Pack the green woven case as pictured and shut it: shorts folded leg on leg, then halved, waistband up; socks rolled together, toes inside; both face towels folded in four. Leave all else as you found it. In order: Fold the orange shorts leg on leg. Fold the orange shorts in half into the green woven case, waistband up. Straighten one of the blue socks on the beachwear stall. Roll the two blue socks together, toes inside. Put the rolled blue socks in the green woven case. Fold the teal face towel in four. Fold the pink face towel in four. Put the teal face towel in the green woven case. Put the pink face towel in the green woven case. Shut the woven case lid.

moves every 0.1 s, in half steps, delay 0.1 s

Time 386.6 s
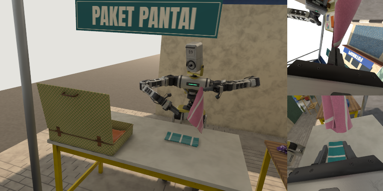C516 R577639621584550479475500403049e508608701 L613586607405509472528500404003e731575653

L498500492500486500500
L500500494500486500500
L500500496498490500500
L500500496498492500500
hold
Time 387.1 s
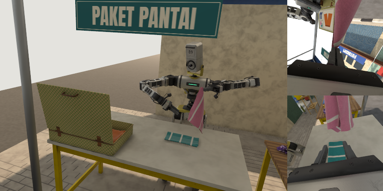C516 R577639621584550479475500403049e508608701 L613586605408509461539499408003e731576653

hold
hold
hold
hold
hold
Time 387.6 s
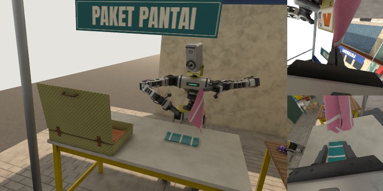C516 R577639621584550479475500403049e508608701 L613586605409509460540499408003e730576653

hold
hold
hold
hold
hold
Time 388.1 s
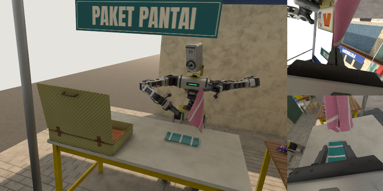C516 R577639621584550479475500403049e508608701 L613586605409509460540499408003e730576653

hold
hold
hold
hold
hold
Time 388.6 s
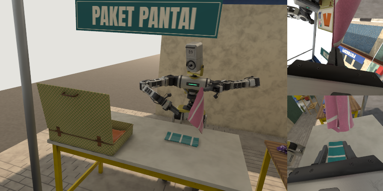C516 R577639621584550479475500403049e508608701 L613586605409509460540499408003e730576653

hold
hold
hold
hold
hold
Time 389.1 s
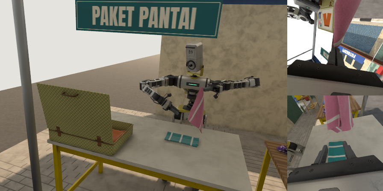C516 R577639621584550479475500403049e508608701 L613586605409509460540499408003e730576653

hold
hold
hold
hold
R508496496500504498500
R516492491500510498496
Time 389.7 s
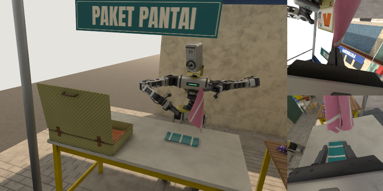C516 R577639621584550479475500403049e508608701 L613586605409509460540499408003e730576653

R523490485498516498500
R529486481498518498496
R531486479498520498500
R533486479498520496496
R531486479498520496500
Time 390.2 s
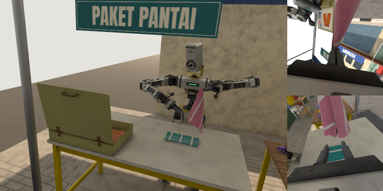C516 R583636617581548467462500407041e508606701 L613586605409509460540499408003e730576653

R531484479500520498497
R527488481500520498500
R523490483498516498500
R517492489498512498500
R512492493500508498500
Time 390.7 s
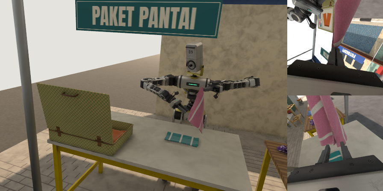C516 R591633612575546452446500416034e509602698 L613586605409509460540499408003e730576653

R506496496
Re500492498
hold
hold
hold
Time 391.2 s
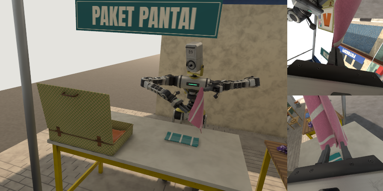C516 R592632611574545450443500418034e510599696 L613586605409509460540499408003e730576653

hold
hold
hold
hold
hold
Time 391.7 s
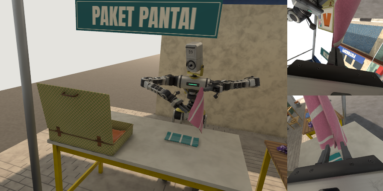C516 R592632611574545450444500417034e510599696 L613586605409509460540499408003e730576653

hold
hold
hold
hold
hold
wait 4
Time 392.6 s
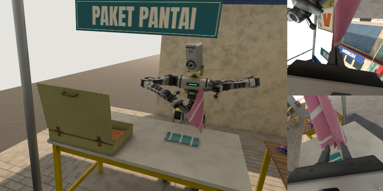C516 R592632611574545450444500417034e510599696 L613586605409509460540499408003e730576653

hold
hold
hold
hold
hold
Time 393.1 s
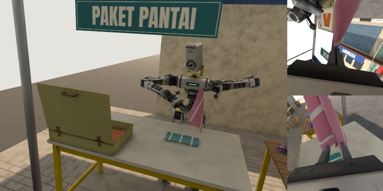C516 R592632611574545450444500417034e510599696 L613586605409509460540499408003e730576653

hold
R504504496
R510506494500500500497
R516510491
R521512489
R521512489
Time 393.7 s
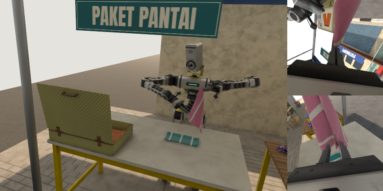C516 R594633610574545450444500417031e511599695 L613586605409509460540499408003e730576653

R516510491
R512508493
R508506496
R504502498
R502500500498500502500
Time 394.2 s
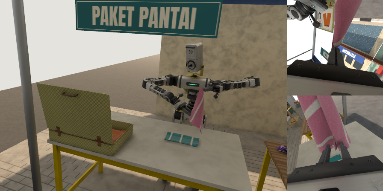C516 R598636607574545450444501417031e514600691 L613586605409509460540499408003e730576653

hold
R500498500500500500500
hold
hold
hold
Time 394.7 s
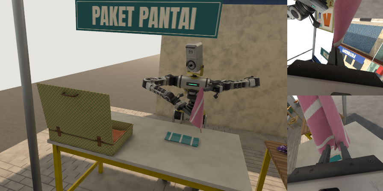C516 R599636607573545450444500417031e514600691 L613586605409509460540499408003e730576653

hold
hold
hold
hold
hold
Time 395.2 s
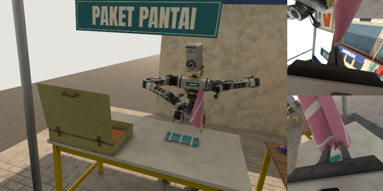C516 R599636607574545450444500417031e514600691 L613586605409509460540499408003e730576653

hold
hold
hold
hold
hold
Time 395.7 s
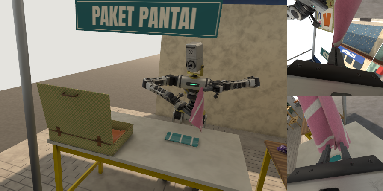C516 R599636607574545450444500417031e514600691 L613586605409509460540499408003e730576653

hold
hold
hold
hold
hold
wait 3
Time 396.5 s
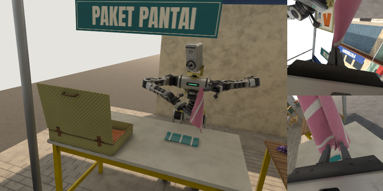C516 R599636607573545450444500417031e514600691 L613586605409509460540499408003e730576653

hold
hold
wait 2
R494496506 L502500500500506500500
R485490511500500500504 L504500500502512500500
R475482517 L508500500502520502500
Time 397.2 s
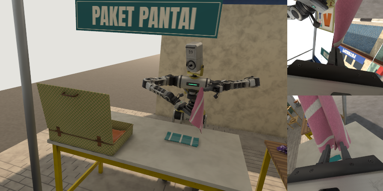C516 R598636608574545450444500417031e513600691 L613586605408509461539499408003e731576653

R471480521500500500504e481486529 L510500502500524502500e504506502
R471482521 L510500502500526500500
R475484517 L508498502500528500500
R477490513500498500500 L506500502500526496500
R481496511500496500500 L504502502500524492500e489500487
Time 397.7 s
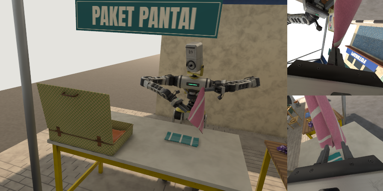C516 R591631613573545449443500418039e509597698 L616586605402509482518500402003e731576653

R484500509500494500500 L502502504499524488500
R486502505500492500500 L504504502499522484500
R486504503502490500500 L504502500499520482500e480484489
R486504505502490500500 L502502500499518480500e479490485
R490504506500490500500 L502502500499518480500
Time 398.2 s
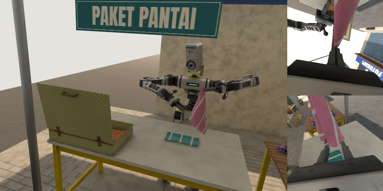C516 R587631615576546454448500414039e507601701 L617586606402521503497499400003e726573650

R490502504500490498500 L502500502499520480500e475488483
R492504504500490498500 L502502502499520480500
R496502502500490500500 L502504500499520480500
R498502502 L502502502497518480500
R498500500500496500500 L504502504493516480500
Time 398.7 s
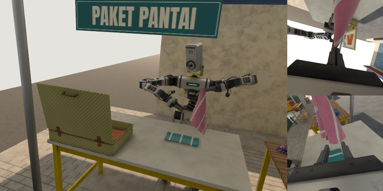C516 R584632616581545462457500410039e507605701 L617587606410539519479500402003e719569645

L504502504491514480500
L504502502491512478500
L504502502491512478500e472486491
L504502502491512478500
L504504502491512478500
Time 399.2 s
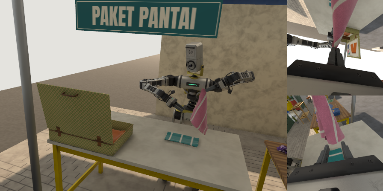C516 R584631616581545463458500409039e508605701 L618587607422557527467499406003e711564643

L506502502491512478500
L506502502491514476500
L506500502491514478500
L504500502491510480500
L504500504493508484500
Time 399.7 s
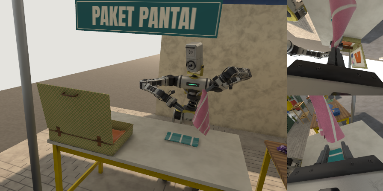C516 R584632616581545463458500409039e508605701 L620588607440574529456499410003e703558642

L504500504495508488500
L504502500496506492500
hold
L500500500500500498500
hold
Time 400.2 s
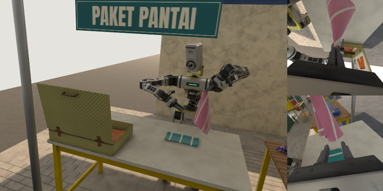C516 R584632616581545463458500409039e508605701 L621588608449581528451500413003e699556642

hold
hold
hold
hold
hold
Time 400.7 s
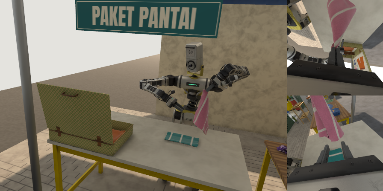C516 R584632616581545463458500409039e508605701 L621588608450582528451500413003e698556642

hold
hold
hold
hold
hold
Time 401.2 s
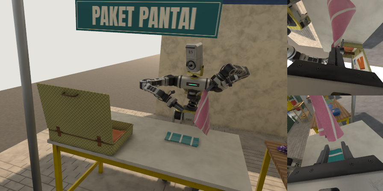C516 R584632616581545463458500409039e508605701 L621588608450582528451500413003e698556643

hold
hold
hold
hold
hold
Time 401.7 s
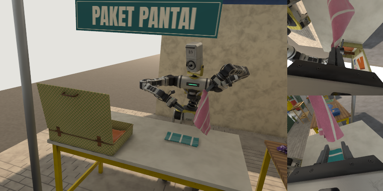C516 R584632616581545463458500409039e508605701 L621588608450582528451500413003e698556643

hold
hold
hold
hold
hold
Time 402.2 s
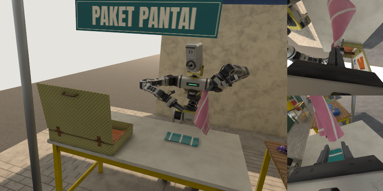C516 R584632616581545463458500409039e508605701 L621588608450582528451500413003e698556643

hold
hold
hold
hold
hold
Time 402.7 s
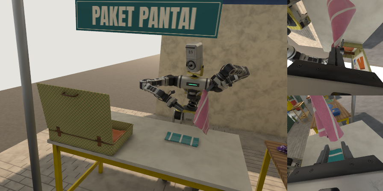C516 R584632616581545463458500409039e508605701 L621588608450582528451500413003e698556643

hold
hold
hold
hold
hold
